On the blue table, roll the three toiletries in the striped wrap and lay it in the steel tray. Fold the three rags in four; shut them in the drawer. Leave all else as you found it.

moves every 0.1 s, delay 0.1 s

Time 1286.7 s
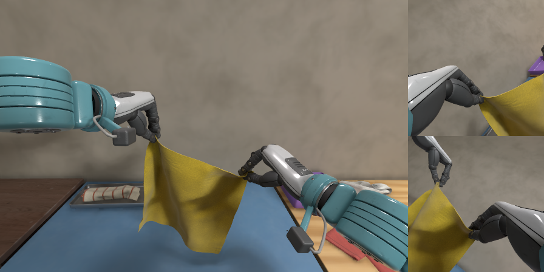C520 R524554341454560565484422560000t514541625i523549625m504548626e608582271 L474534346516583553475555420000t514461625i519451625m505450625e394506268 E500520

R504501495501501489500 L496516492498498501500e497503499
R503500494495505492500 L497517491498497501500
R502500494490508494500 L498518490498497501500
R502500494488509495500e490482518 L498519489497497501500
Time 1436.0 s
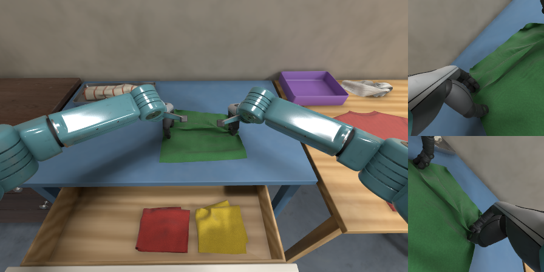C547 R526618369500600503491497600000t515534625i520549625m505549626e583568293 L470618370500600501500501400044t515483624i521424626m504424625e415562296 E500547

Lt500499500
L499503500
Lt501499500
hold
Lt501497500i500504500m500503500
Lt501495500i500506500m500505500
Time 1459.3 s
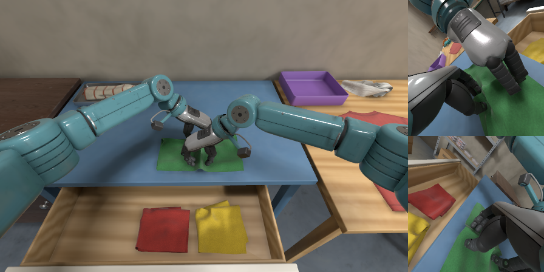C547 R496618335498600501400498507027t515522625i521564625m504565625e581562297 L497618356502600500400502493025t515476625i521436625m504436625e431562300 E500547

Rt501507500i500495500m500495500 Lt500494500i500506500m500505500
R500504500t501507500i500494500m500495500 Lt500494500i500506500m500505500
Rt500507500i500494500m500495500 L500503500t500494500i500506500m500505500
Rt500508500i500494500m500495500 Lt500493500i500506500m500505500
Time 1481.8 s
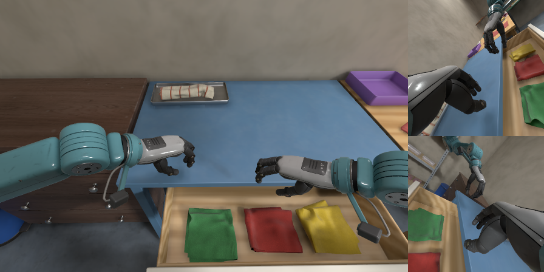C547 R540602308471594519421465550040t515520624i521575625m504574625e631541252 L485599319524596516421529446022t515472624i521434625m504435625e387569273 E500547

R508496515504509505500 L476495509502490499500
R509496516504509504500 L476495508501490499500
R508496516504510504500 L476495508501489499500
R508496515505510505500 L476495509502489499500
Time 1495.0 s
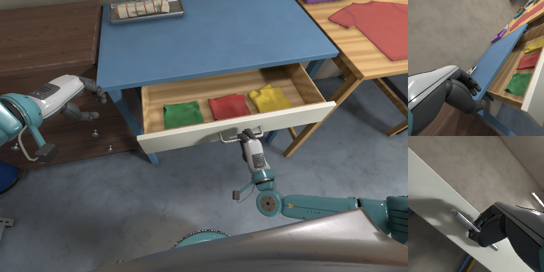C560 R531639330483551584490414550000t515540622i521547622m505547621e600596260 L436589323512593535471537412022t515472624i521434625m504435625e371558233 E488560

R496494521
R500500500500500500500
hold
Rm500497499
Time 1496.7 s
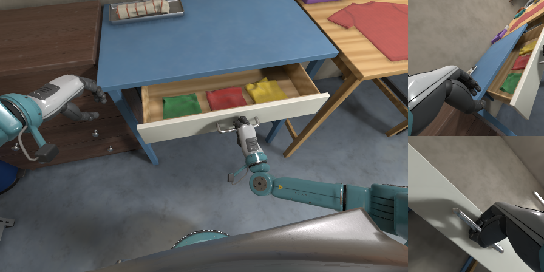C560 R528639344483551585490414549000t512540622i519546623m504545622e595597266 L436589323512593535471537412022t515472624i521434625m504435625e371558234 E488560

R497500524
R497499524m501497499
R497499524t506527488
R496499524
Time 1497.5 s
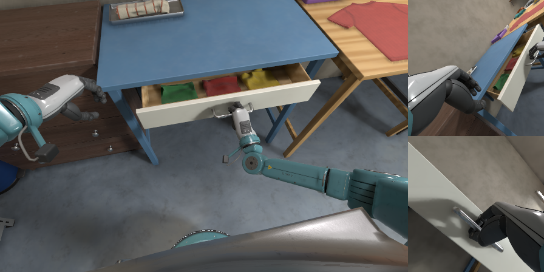C560 R525640359483550585490413549000t513541623i520546623m504545622e587598274 L436589323512593535471537412022t515472624i521434625m504435625e371558234 E488560

R496499523m501496498
R496499524
R496499524
R496499523
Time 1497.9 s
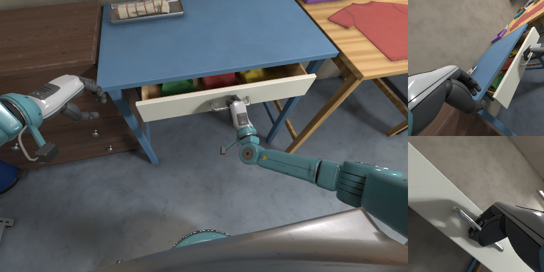C560 R524640367483550585490414549000t514540623i520546623m505545622e583598278 L436589323512593535471537412022t515472624i521434625m504435625e371558234 E488560

R496499520
R497499517
hold
R500499505
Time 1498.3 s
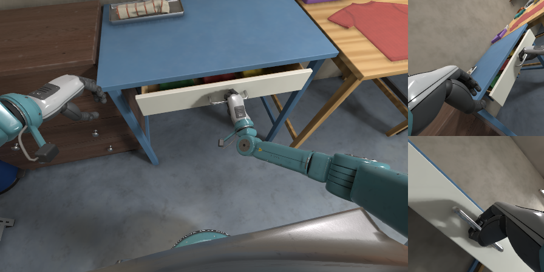C560 R523640374483550585490414549000t514540623i520546623m505545622e578597281 L436589323512593535471537412022t515472624i521434625m504435625e371558234 E488560

R500499502
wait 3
R500499504
R499499506
R499499507
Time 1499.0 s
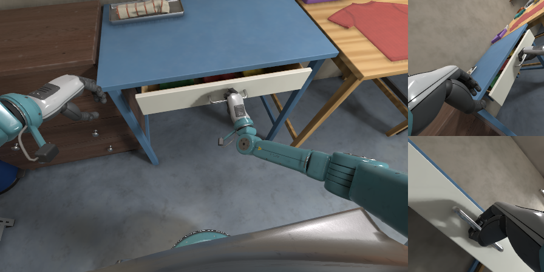C560 R522640374483551585490414550000t514540623i520546623m505545622e578597282 L436589323512593535471537412022t515472624i521434625m504435625e371558234 E488560

R499499509
R499499509
R499499509
R499499509
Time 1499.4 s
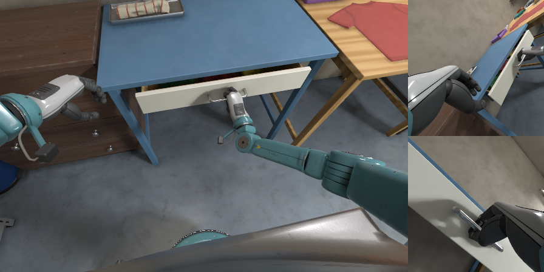C560 R522640376483550585490414549000t514540623i520546623m505545622e577597283 L436589323512593535471537412022t515472624i521434625m504435625e371558234 E488560

R499499509
R499499509
R499499509
R499499509
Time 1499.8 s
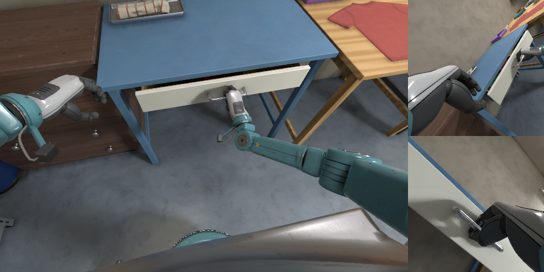C560 R522640378483550585490414549000t514540623i520546623m505545622e575596284 L436589323512593535471537412022t515472624i521434625m504435625e371558234 E488560

R499499509
R499499509
R499499509
R499499508
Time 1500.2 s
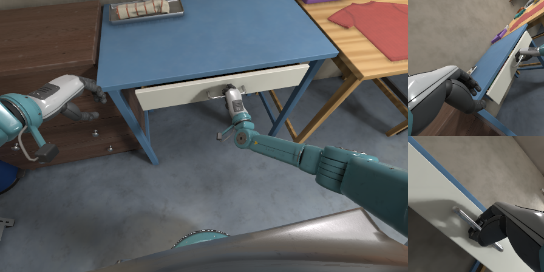C560 R521640380483550585490414549000t514540623i520546623m505545622e574596285 L436589323512593535471537412022t515472624i521434625m504435625e371558234 E488560

R499499508
R499499509
R499499509
R499499509
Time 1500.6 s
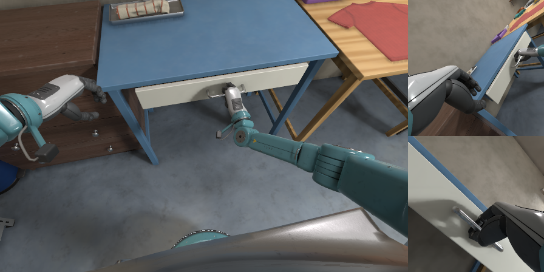C560 R521640382483550585490414549000t514540623i520546623m505545622e572596286 L436589323512593535471537412022t515472624i521434625m504435625e371558234 E488560

R499499509
R499499509
R499499508
R499499508
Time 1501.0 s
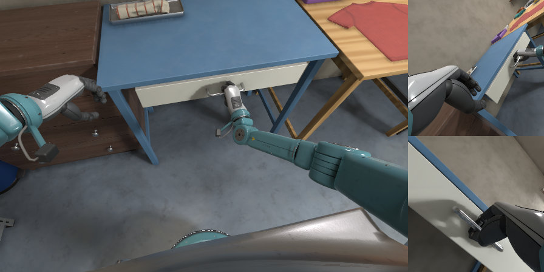C560 R521640384483550585490414549000t514540623i520546623m505545622e570595287 L436589323512593535471537412022t515472624i521434625m504435625e371558234 E488560

R499499509
R499499509
R499499509
R499499509
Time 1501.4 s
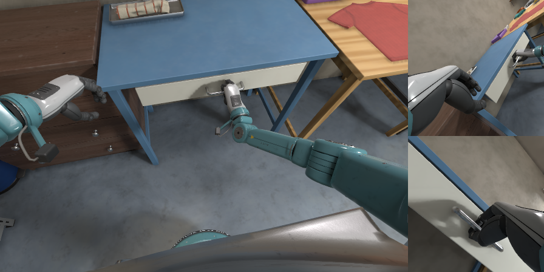C560 R520640385483550585490414549000t514540623i520546623m505545622e569595288 L436589323512593535471537412022t515472624i521434625m504435625e371558234 E488560

R499499509
R499499508
R499499508
R499500510
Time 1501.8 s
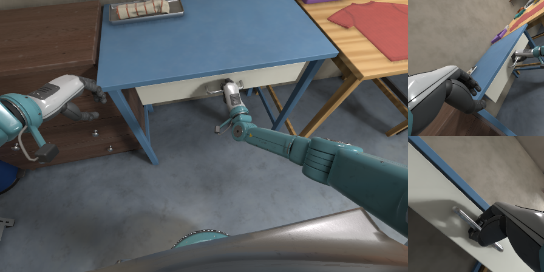C560 R520640387483550585490414549000t514540623i520545623m505544622e567594290 L436589323512593535471537412022t515472624i521434625m504435625e371558234 E488560

R500501501500500500500
hold
R500500502t505529486
hold
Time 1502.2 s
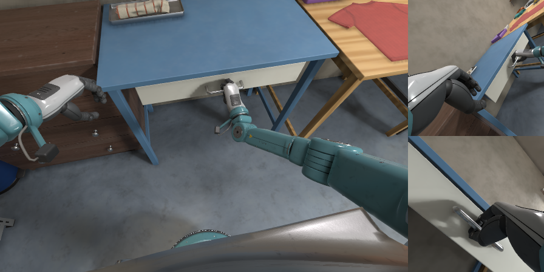C560 R520640386483550585490413549000t514540623i520546623m506545622e567594289 L436589323512593535471537412022t515472624i521434625m504435625e371558233 E488560

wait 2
R501498501
Rt504522490i499490495m499499499
R501498500499500500500t503504497i500507500m499510501
R501497499t502485501i502525503m500521503
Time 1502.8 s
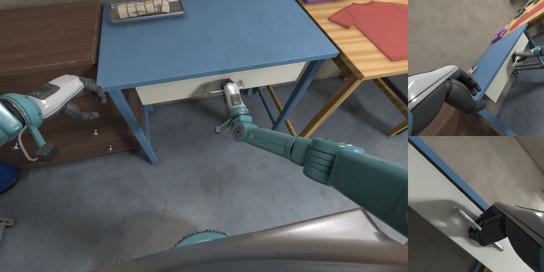C560 R520640386483550585490413549000t514540623i521546623m505545622e567594289 L436589323512593535471537412022t515472624i521434625m504435625e371558233 E488560

R501497499t501480502i501520502m499525504
R500498500t500479502i500521502m499524503
R500497502t500491501i500519502m499523503
R500496503i499519501m499521502
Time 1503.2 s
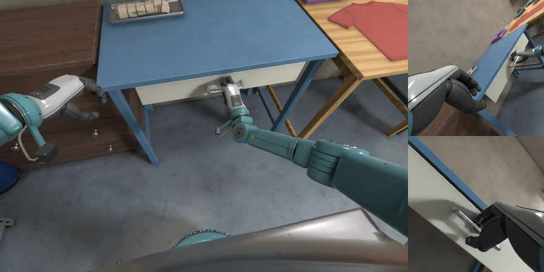C560 R520639385483551584490414550023t515523624i521561624m504561623e569595288 L436589323512593535471537412022t515472624i521434625m504435625e371558234 E488560

R500496503t500501500i500518501m500520503
R500496504i500516502m500518503
R500496504i500514502
Ri500514502
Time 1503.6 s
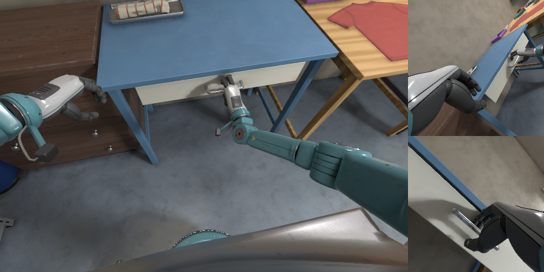C560 R521639383483551584490414550035t515521624i521571624m504572623e571595287 L436589323512593535471537412022t515472624i521434625m504435625e371558234 E488560

R500496504m499513503
R500496504i501513502
Rm499511503
Rm500510503
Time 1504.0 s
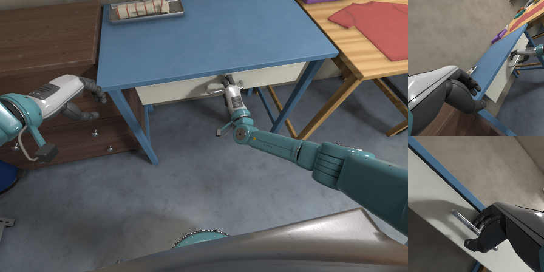C560 R521639383483551584490414550038t515521624i521573625m504575624e572595287 L436589323512593535471537412022t515472624i521434625m504435625e371558234 E488560

Rm500509503
Ri501511501m500508503
hold
Ri501510501m499508503
R500497505m499507502
R500495501
R502492495i500509501m499507502
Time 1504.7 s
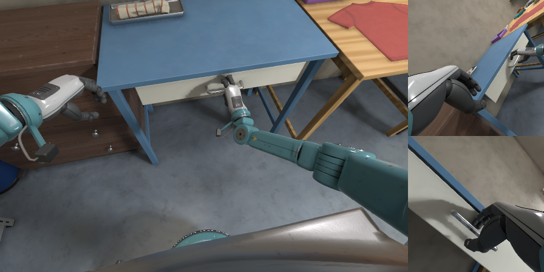C560 R521638383483551584490414550038t515521624i521574626m504574626e573595286 L436589323512593535471537412022t515472624i521434625m504435625e371558234 E488560

R504488486m500505501
R505487478i500503500m501500500
R506486475i500493499m501494498
R506485476i500491499m500493498
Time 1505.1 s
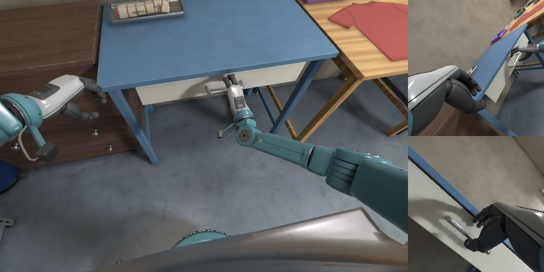C560 R522633377483551584490414550045t515521624i522582627m504580628e581596282 L436589323512593535471537412022t515472624i521434625m504435625e371558233 E488560

R509482479498497499500i500492499m500494498
R511480482496494498500
R512479483495493498500
R512478484495493498500
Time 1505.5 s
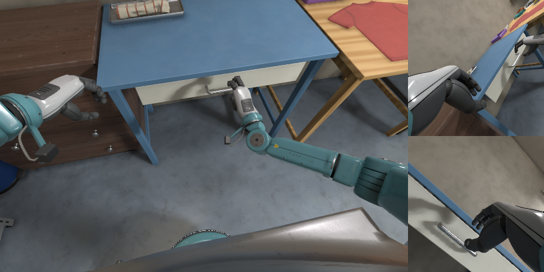C560 R526626368480554582487416552036t515521624i522573625m504573625e593593277 L436589323512593535471537412022t515472624i521434625m504435625e371558233 E488560

R512477484495492498500
R512477484495492498500e532473498
R512478484495493498500e530471499
R512478485495493498500
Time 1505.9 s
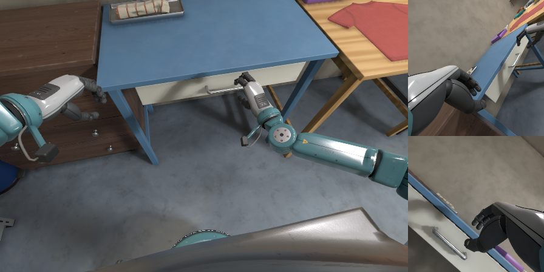C560 R530617360474561575478420557036t515521624i522572625m504572625e608584275 L436589323512593535471537412022t515472624i521434625m504435625e371558233 E488560

R513477485495493498500
R513477485495493499500
R512478485495493499500
R511479485496493498500
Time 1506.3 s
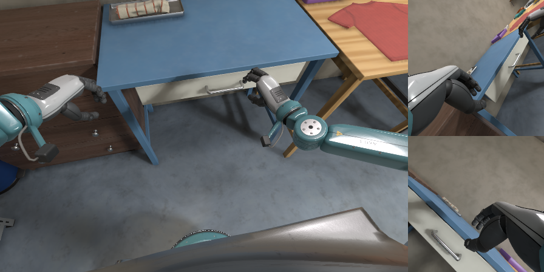C560 R536607353468567567470426560036t515521624i522572625m504572625e619571273 L436589323512593535471537412022t515472624i521434625m504435625e371558233 E488560

R510482488497494498500
R507487492497496499500
R504493496498498500500
hold
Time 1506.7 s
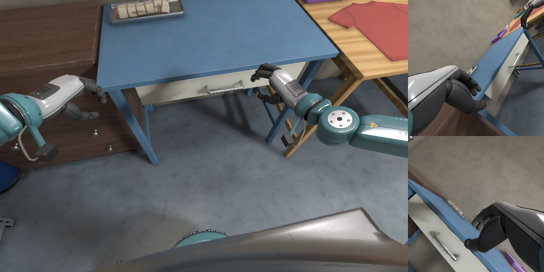C560 R539600348464571561463430561036t515521624i522572625m504572625e626559270 L436589323512593535471537412022t515472624i521434625m504435625e371558233 E488560

hold
hold
E499491
E496469
E492441
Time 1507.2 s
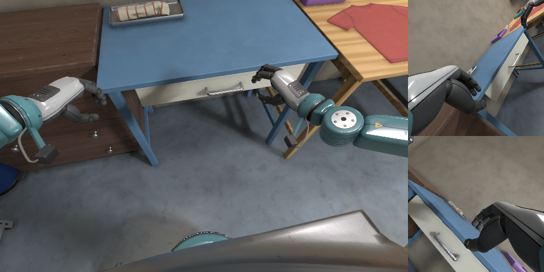C559 R540600347464571560463430561036t515521624i522572625m504572625e626558270 L436590322512593535471537412022t515472624i521434625m504435625e371559233 E488559

E490424
E491427
E494450
hold
